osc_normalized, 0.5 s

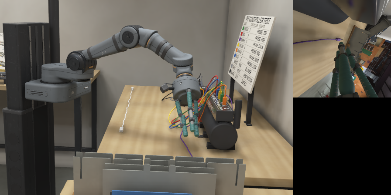R 782 -294 952, 32 -68 -67, 92 4 39, 28. Base. Camera 1033 -1457 1347, -33 92 -23, 94 34 3

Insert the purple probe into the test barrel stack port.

[0.023, -0.047, -0.247, -0.014, 0.015, 0.009, 0.57, 0.000, 0.000, 0.000]
